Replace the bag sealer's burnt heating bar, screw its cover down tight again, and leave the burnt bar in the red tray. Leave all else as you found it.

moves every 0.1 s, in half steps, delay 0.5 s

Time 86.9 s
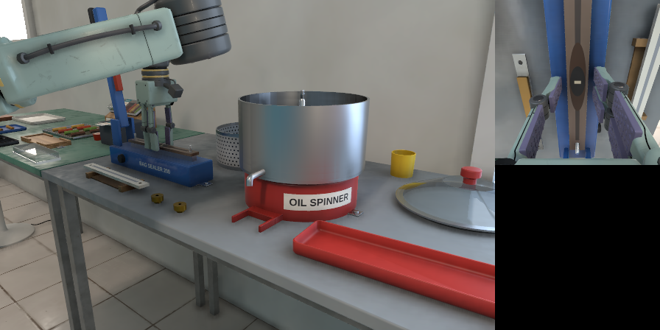C517 R445553479499600500435500424038e480493396

hold
hold
hold
R500492500
R500484500
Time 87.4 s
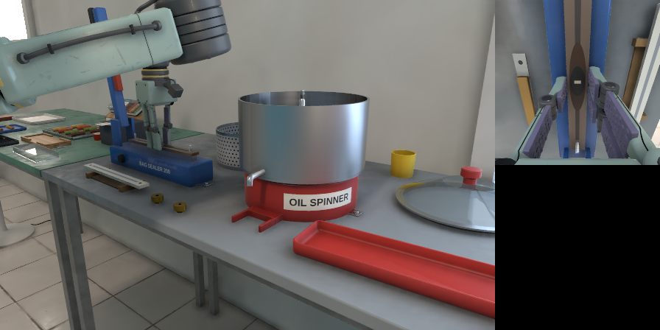C517 R445553479499600500435500424025e480493396

R500472500e494480500
R500464500
R500458500
R500454497
R499454480
R499458456e504472462
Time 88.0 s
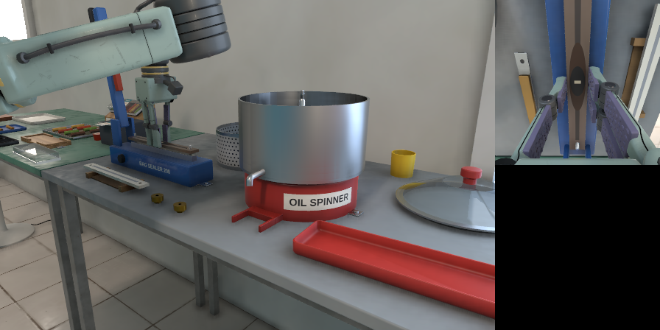C517 R445551479499600500435500424025e480492395

R500464426
R502470404
R507482388e518492398
R513492383497500500500e514496390
R517498385e510506389
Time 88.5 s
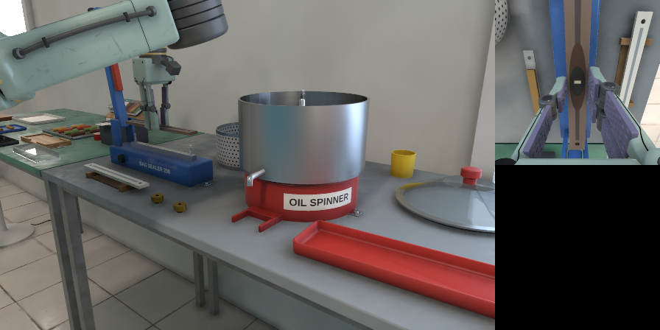C517 R445540476499600501435500424025e479487394

R519502384e503512384
R521504387e496518382
R528506389e491528379
R539504392e482534381
R551504396e474538380
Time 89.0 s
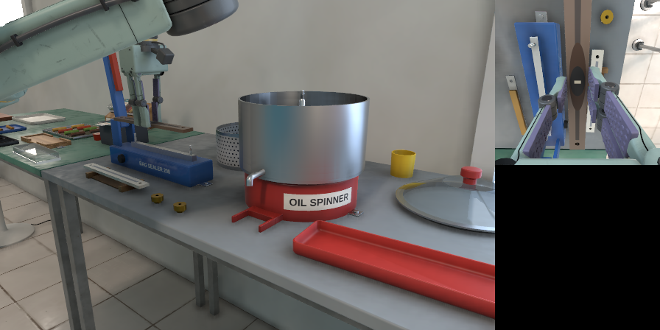C517 R447534450500600501435501424025e483483370

R561504403e458518383
R572504412e449504394
R580506418e442492405
R587506420e442494418
R588504422e451504434
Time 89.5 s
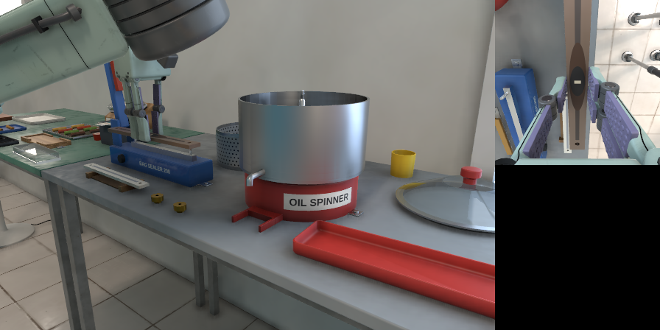C517 R455535420500600501435500424025e481489338

R588502424e460514447
R588504427e457492456
R588506427e462490464
R590506430e476504475
R594510435e492516488
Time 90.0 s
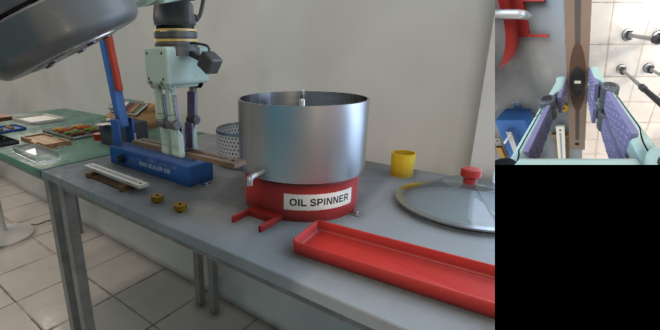C517 R475536398499600500435500424025e468491311

R598514442499498498500e503518497
R600518451499496498500e515520508
R607524461e527522519
R607530471500496497500e531516526
R610532477500494497500
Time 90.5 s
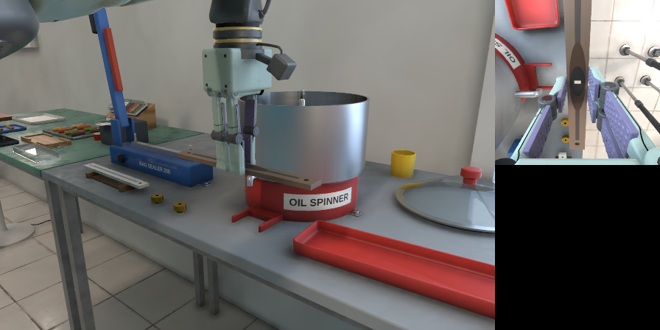C517 R499538378499600500435500424025e458492300

R607532480500494497500
R600532485499496498500
R589528487499496498500e539510548
R569520491
R546514495499498496500
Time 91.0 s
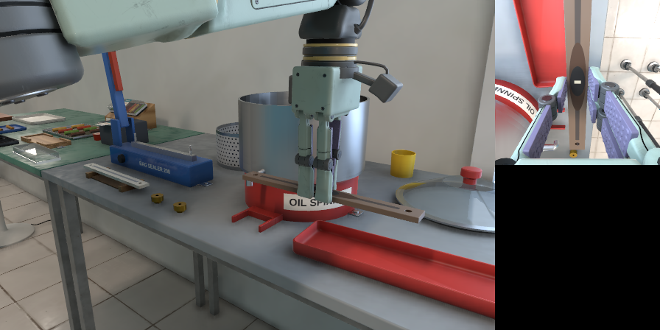C517 R526544367499600500438500422025e463497302

R523508499
hold
hold
hold
R500516503
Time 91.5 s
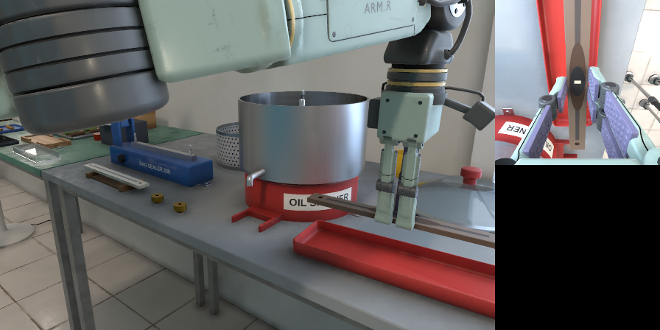C517 R548550362498600500440499420025e473501314

R501536504
R501552504
R500558503e499524496
R500554500
R500544500
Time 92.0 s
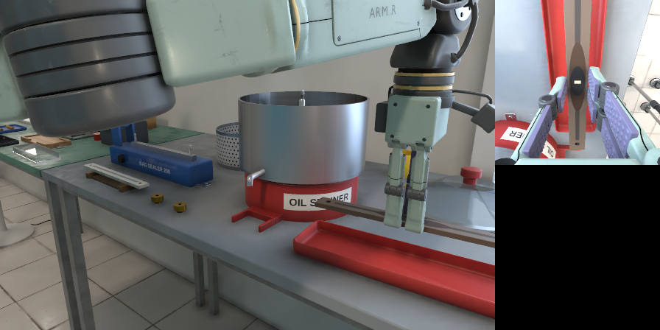C517 R550551362500600500441500419025e474502315

R500530500
R500518500
R500506500
hold
hold
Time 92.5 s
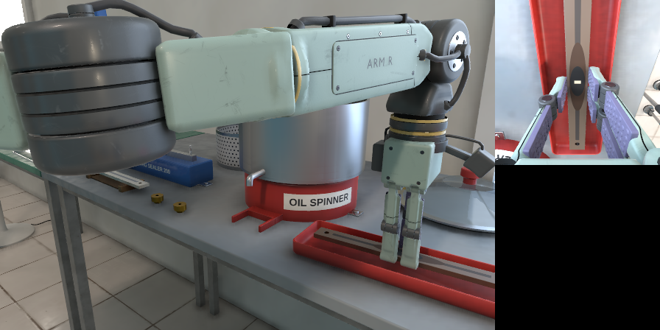C517 R550565363500600500441500420025e474508315

R500502500500500500510
R500502500500500500508
hold
hold
R500492500
R500472500
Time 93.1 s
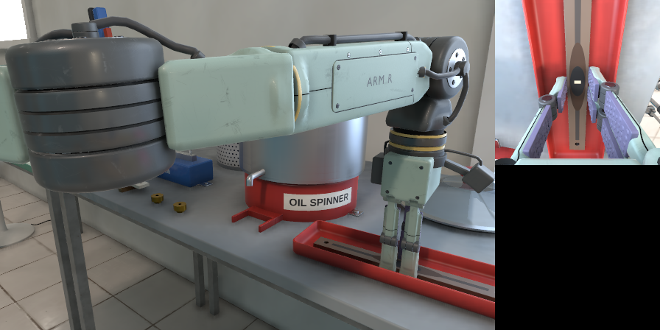C517 R550568363499600500441500419025e474511315

R491452502
R476442502e488466486
R453438503e475460471
R430436507
R415440512
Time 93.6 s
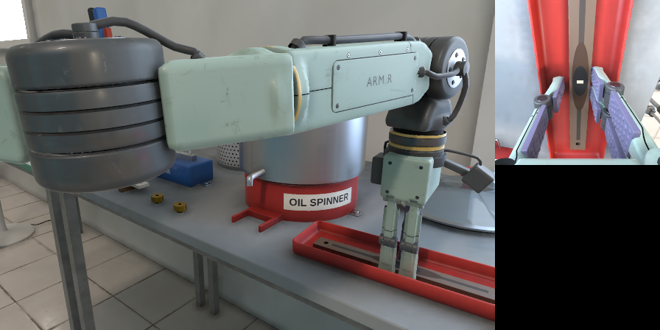C517 R550568363499600500441500419033e474511315

R408444516
R406454523e466474466
R404464530e467474471
R399470536e473480478
R400478541e480488483
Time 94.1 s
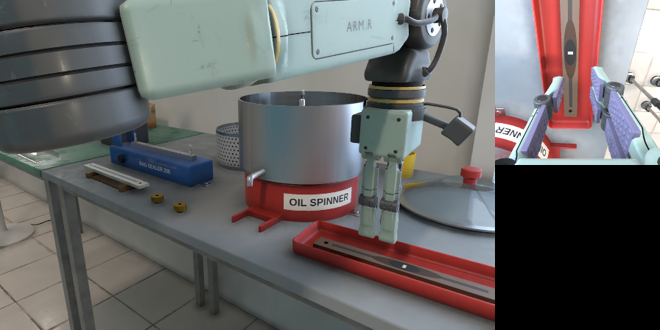C517 R541553364500600500441500419033e470503309

R404482545e488486492
R404488554e496484501
R409492560501500502512e506484513
R415498567e515484521
R415502573e525482532
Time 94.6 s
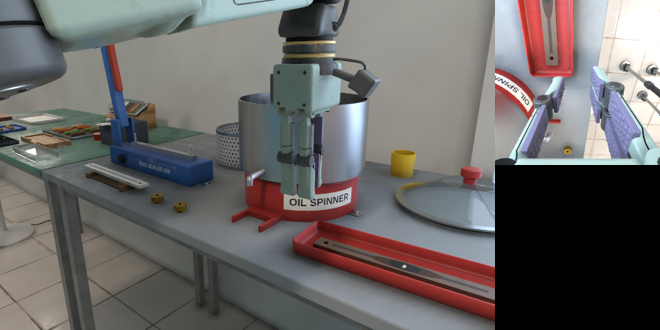C517 R516541370501600500441500419033e461496300

R419504575e530482538
R420504576e535478549
R420506579e538476560
R423506579e539474567
R423508582501502502500e540472577
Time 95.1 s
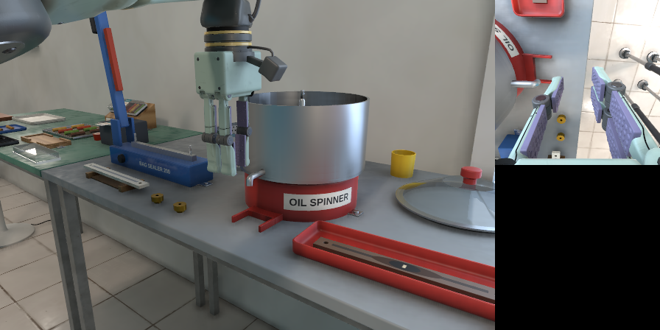C517 R491538385501600500441500419038e460492301

R427508581e540478584
R428508582501504502500e551504599
R431508583501504502500e547508604
R431510585501504502500e537498613
R432510587501506502500e533510619
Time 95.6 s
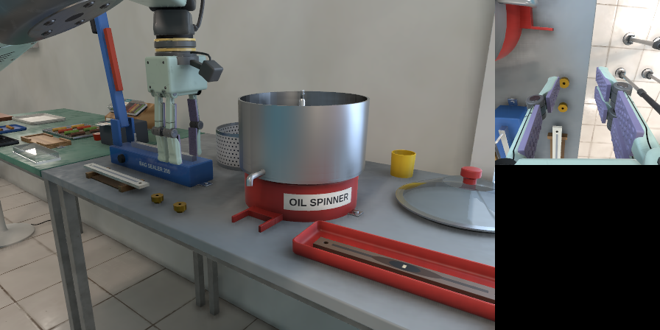C517 R470540405500600500441500419045e469485315

R434510589501506502500e526512623
R440510580503506500500
R446508572502506499500
R454506560e503518587
R468504543501502502500e505530561
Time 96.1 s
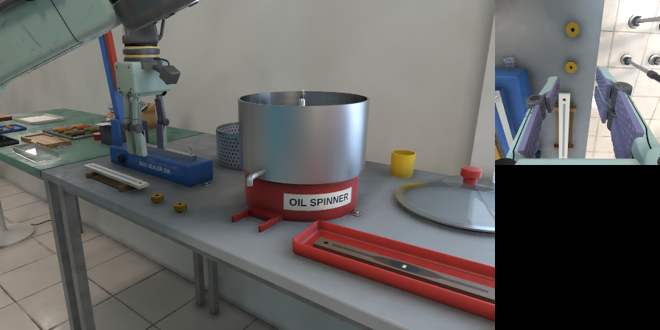C517 R451542427500600499438499422045e480482342

R483504523e503520531
hold
R500500503
hold
R500500500
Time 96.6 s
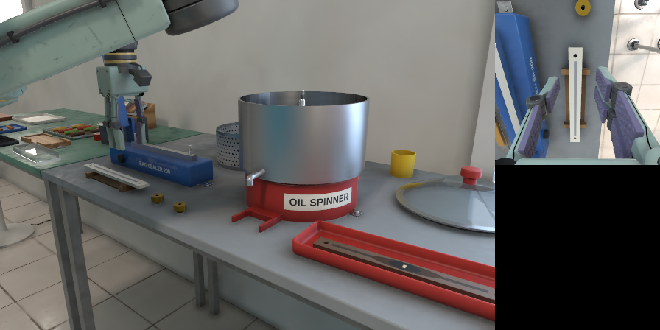C517 R435544447500600499434500425045e483484371

R494506505500500500497
R483514514
R470528526
R456540538
R450548543
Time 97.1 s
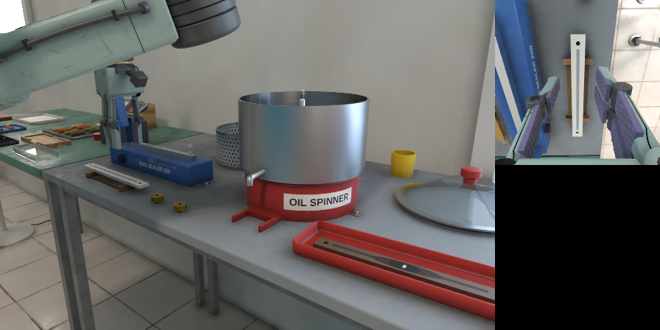C517 R433545450499600500434500425045e484487375

R453552540e484512564
R465554530
R485548513
R495540504
R500528500
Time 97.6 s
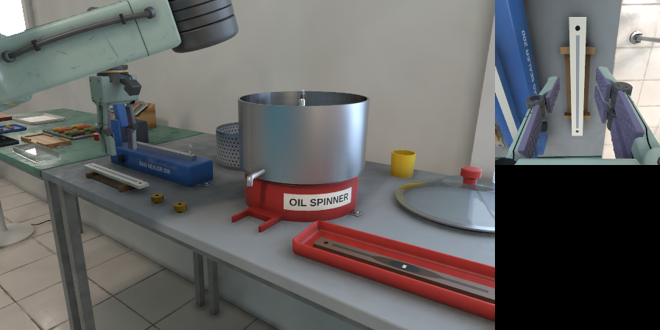C517 R427550456499600500434499425045e483489384

R500516500
R500508500
hold
hold
R500500500500500500460
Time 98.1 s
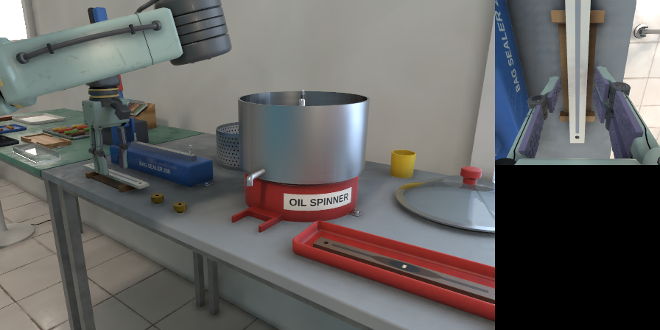C517 R420563462500600500434499425042e480493395

R500500500500500500460
R500500500500500500460
R500500500500500500463
hold
hold
